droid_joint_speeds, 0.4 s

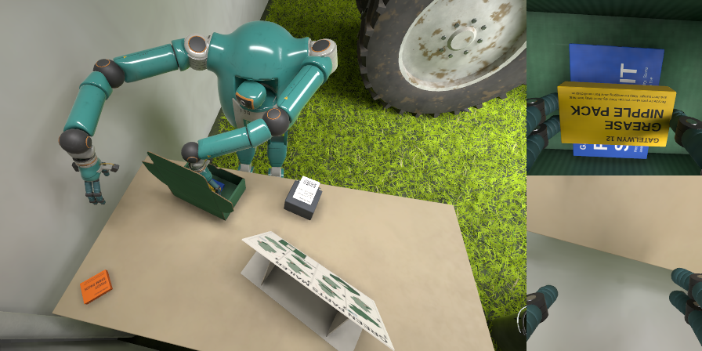R joints 71 77 -63 73 81 -84 -2, 524 -516 167, 7 -20 -98, 96 27 2, 106, tips 0 -62 145, 12 61 146, -12 60 146. L joints 92 -5 -81 50 83 -79 -37, 418 -179 46, -1 1 -100, 34 94 0, 95, tips 0 58 146, 12 -55 147, -12 -55 147. Torso joints 483. Base. Camera 900 121 898, -56 -7 -83, -12 99 0

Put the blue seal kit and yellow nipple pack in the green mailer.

[0.00, 0.00, 0.00, 0.00, 0.00, 0.00, 0.00, 0.15, 0.000, 0.000, 0.000, 0.000, 0.000, 0.000, 0.000, 0.000, 0.000, -0.02, -0.02, -0.01, -0.03, -0.02, 0.02, -0.01, 0.36, 0.000, 0.000, 0.000, 0.000, 0.000, 0.000, 0.000, 0.000, 0.000, 0.000, 0.000, 0.000, 0.000]
